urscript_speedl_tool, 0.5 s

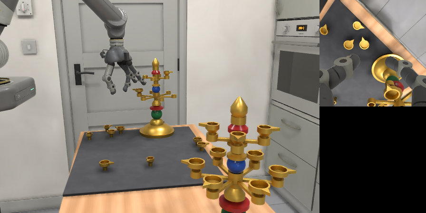R -177 237 1256, 1 100 0, 66 0 75, 44, tips 0 -35 176, 30 124 157, 0 32 178, -30 120 161. Base. Camera 438, 0 25 97, 100 2 0

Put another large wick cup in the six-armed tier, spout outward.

speedl(in_tool([0.037, -0.109, 0.169, 0.00, 0.00, 0.76]), a=5)
rq_move(181)
set_thumb([0.000, 0.000, 0.000])
set_index([0.000, 0.000, 0.000])
set_middle([0.000, 0.000, 0.000])
set_ring([0.000, 0.001, -0.001])
set_base([0.000, 0.000, 0.000])
